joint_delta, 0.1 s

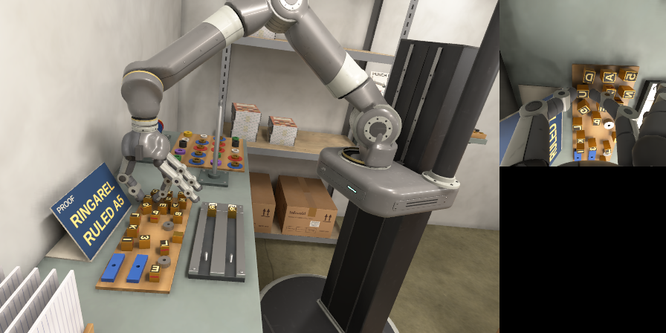R joints 34 44 33 91 -44 65 -170, 641 -116 41, -4 1 -100, -93 36 4, 19, tips 0 -22 176, 30 124 157, 0 20 178, -30 124 157. Torso joints 683. Base. Camera 726 636 463, -40 -83 -39, -91 38 13

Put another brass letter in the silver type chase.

R500499500500500500500483t500507497i500494505m500487494r500494505 B500500500
